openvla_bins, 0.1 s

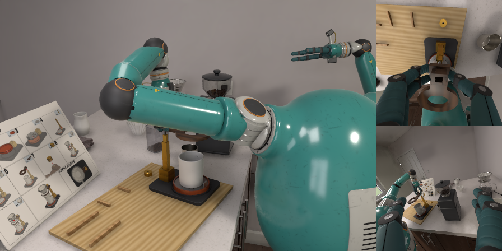R 440 -278 1259, -100 9 -2, -3 -6 100, 126, tips 0 -75 146, 12 74 147, -12 74 147. L -65 -2 1028, 15 96 24, 52 -28 81, 31, tips 0 24 145, 12 -24 146, -12 -24 146. Base. Camera 579, -1 -94 -35

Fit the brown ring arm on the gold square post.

128 128 128 128 128 128 255 128 128 128 128 128 128 128 128 128 127 131 130 128 128 128 33 128 128 128 128 128 128 128 128 128 128 128 128
